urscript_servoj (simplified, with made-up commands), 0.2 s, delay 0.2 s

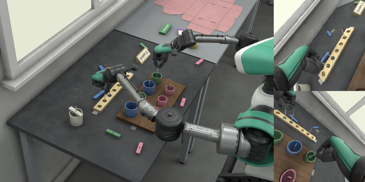R joints 90 53 -67 108 53 -78 53, 609 -188 118, 8 -1 -100, 100 -1 8, 0, tips 15 40 125, 16 55 126, 7 44 72, -10 40 64, -21 39 58. L joints 102 18 -86 50 85 -50 2, 756 63 82, 7 -4 -100, -86 50 -8, 6, tips 15 -32 124, 15 -62 125, 7 -43 74, -10 -40 66, -22 -39 60. Torso joints 156. Base. Camera 88 1191 1191, 31 -70 -65, -89 -46 7
right: servoj([1.5781, 0.9232, -1.1739, 1.8843, 0.9222, -1.3697, 0.9211])
right: rq_move(255)
right: set_thumb([0.015, 0.040, 0.125])
right: set_index([0.016, 0.055, 0.126])
right: set_middle([0.007, 0.044, 0.072])
right: set_ring([-0.010, 0.040, 0.064])
right: set_little([-0.021, 0.039, 0.058])
left: servoj([1.7861, 0.3186, -1.4948, 0.8759, 1.4851, -0.8768, 0.0376])
left: rq_move(240)
left: set_thumb([0.015, -0.032, 0.124])
left: set_index([0.015, -0.062, 0.125])
left: set_middle([0.007, -0.043, 0.074])
left: set_ring([-0.010, -0.040, 0.066])
left: set_little([-0.022, -0.039, 0.060])
set_torso([0.156])
set_base([0.000, 0.000, 0.0000])

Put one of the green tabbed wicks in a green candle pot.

right: servoj([1.5453, 0.9331, -1.2176, 1.8938, 0.8771, -1.3206, 0.9522])
right: set_thumb([0.015, 0.043, 0.124])
right: set_index([0.016, 0.053, 0.125])
right: set_ring([-0.010, 0.041, 0.064])
left: servoj([1.7855, 0.3183, -1.4944, 0.8746, 1.4860, -0.8765, 0.0364])
left: set_index([0.015, -0.063, 0.125])
left: set_middle([0.006, -0.043, 0.074])
left: set_little([-0.021, -0.039, 0.060])
set_base([0.000, 0.000, 0.0001])
